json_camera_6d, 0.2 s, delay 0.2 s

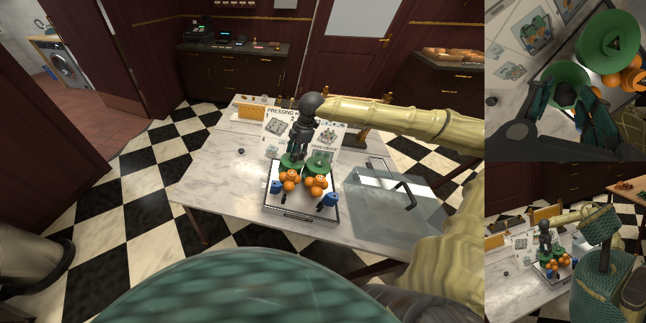R 239 -38 730, 0 69 73, 23 71 -67, 49. Base. Camera 699, 0 -68 -73
{"arm": {"position": [0.239, -0.038, 0.730], "rotation": [0.974, -0.164, 0.156, 0.226, 0.708, -0.669], "gripper": 0.049}, "base": [0.000, 0.000, 0.000]}

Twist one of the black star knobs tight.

{"arm": {"position": [0.239, -0.038, 0.731], "rotation": [0.575, -0.595, 0.561, 0.818, 0.420, -0.394], "gripper": 0.049}, "base": [0.000, 0.000, 0.000]}
